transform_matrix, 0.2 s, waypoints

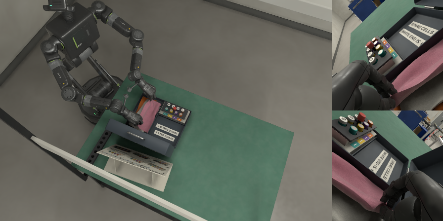R 693 -166 875, 10 4 -99, 95 31 10, 0, tips 17 41 122, 23 56 124, 6 56 123, -11 43 56, -22 42 51. L 643 28 875, 11 1 -99, -98 -14 -11, 0, tips 12 -37 126, 24 -51 126, 6 -52 126, -10 -43 56, -22 -42 51. Base. Camera 1331 -619 2564, -29 34 -90, 78 63 -1
right matrix: -0.310 0.946 0.095 0.693 0.951 0.308 0.037 -0.166 0.006 0.102 -0.995 0.875; gripper: 0.000; thumb: 0.017 0.041 0.122; index: 0.023 0.056 0.124; middle: 0.006 0.056 0.123; ring: -0.011 0.043 0.056; little: -0.022 0.042 0.051
left matrix: 0.145 -0.983 0.111 0.643 -0.989 -0.145 0.010 0.028 0.006 -0.111 -0.994 0.875; gripper: 0.000; thumb: 0.012 -0.037 0.126; index: 0.024 -0.051 0.126; middle: 0.006 -0.052 0.126; ring: -0.010 -0.043 0.056; little: -0.022 -0.042 0.051
base: 0.000 0.000 0.000

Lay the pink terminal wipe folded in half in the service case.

right matrix: -0.318 0.944 0.084 0.685 0.948 0.317 0.031 -0.168 0.002 0.090 -0.996 0.870; thumb: 0.016 0.043 0.121; index: 0.023 0.054 0.123; ring: -0.010 0.042 0.056; little: -0.021 0.042 0.051
left matrix: 0.145 -0.984 0.101 0.634 -0.989 -0.145 0.012 0.026 0.003 -0.102 -0.995 0.870; thumb: 0.016 -0.055 0.120; index: 0.022 -0.043 0.123; middle: 0.005 -0.045 0.123; ring: -0.010 -0.043 0.055; little: -0.021 -0.041 0.051
